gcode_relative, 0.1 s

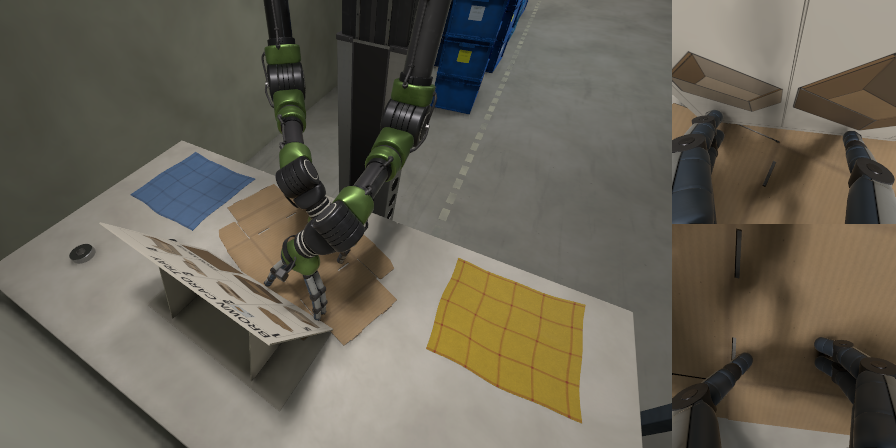R 433 169 20, 1 0 -100, -1 -100 0, 67, tips 0 -43 146, 12 41 146, -12 41 146. L 593 189 47, 38 0 -93, 4 -100 2, 126, tips 0 75 146, 12 -74 147, -12 -74 147. Base. Camera 818 469 693, -54 -37 -76, -55 83 -2

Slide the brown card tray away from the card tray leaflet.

T1 G91 G1 X0.0 Y0.0 Z0.0 A0.0 B0.0 C0.0 S54.0
T1 M100 (thumb) 0.0 4.4 -0.5
T1 M100 (index) 0.0 -3.0 -0.4
T1 M100 (middle) 0.0 -3.4 -0.4
T2 G91 G1 X2.7 Y-0.3 Z-0.1 A0.0 B0.0 C0.2 S126.1
